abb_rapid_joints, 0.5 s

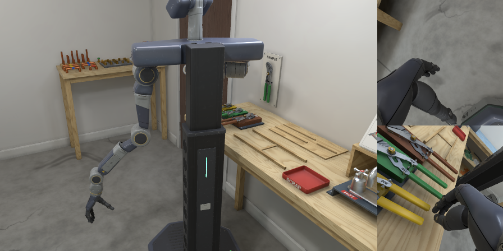R joints 23 82 -105 76 109 -103 -140, 395 -140 909, 0 0 -100, -97 -25 0, 0, tips 14 42 124, 25 54 126, 6 54 126, -10 41 61, -21 40 55. L joints 91 11 -6 33 2 -35 -7, 108 468 496, -9 -47 -88, -15 -87 48, 96, tips 15 12 123, 21 -106 124, 4 -106 125, -13 -107 122, -28 -104 102. Torso joints 613. Base. Camera -1330 364 1612, 89 -22 -41, -24 -97 0
T_ROB_R: MoveAbsJ [22.9,82.3,-104.6,76.0,109.1,-102.8,-140.3], vmax, fine, tool0;
T_ROB_R: g_MoveTo 0.0;
T_ROB_R: Set_thumb [14.4,41.6,123.9];
T_ROB_R: Set_index [24.6,54.1,126.3];
T_ROB_R: Set_middle [6.4,53.8,125.5];
T_ROB_R: Set_ring [-9.6,41.2,60.8];
T_ROB_R: Set_little [-21.5,40.3,54.7];
T_ROB_L: MoveAbsJ [90.6,11.1,-5.9,32.8,2.4,-35.4,-6.5], vmax, fine, tool0;
T_ROB_L: g_MoveTo 96.0;
T_ROB_L: Set_thumb [15.1,12.0,123.1];
T_ROB_L: Set_index [21.1,-105.7,124.2];
T_ROB_L: Set_middle [4.0,-106.2,125.3];
T_ROB_L: Set_ring [-12.5,-106.9,121.5];
T_ROB_L: Set_little [-28.1,-104.4,102.2];
Set_torso [612.7];
Set_base [0.0,0.0,0.0];

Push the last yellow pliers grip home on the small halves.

T_ROB_R: MoveAbsJ [28.7,98.2,-103.0,80.5,127.0,-104.3,-132.3], vmax, fine, tool0;
T_ROB_R: g_MoveTo 96.0;
T_ROB_R: Set_thumb [14.3,-12.7,123.0];
T_ROB_R: Set_index [23.9,106.7,124.2];
T_ROB_R: Set_middle [6.3,106.6,125.3];
T_ROB_R: Set_ring [-9.6,40.1,65.3];
T_ROB_R: Set_little [-21.6,39.5,59.7];
T_ROB_L: MoveAbsJ [90.7,11.0,-5.9,32.9,2.4,-35.4,-6.6], vmax, fine, tool0;
Set_base [-0.2,0.8,0.1];
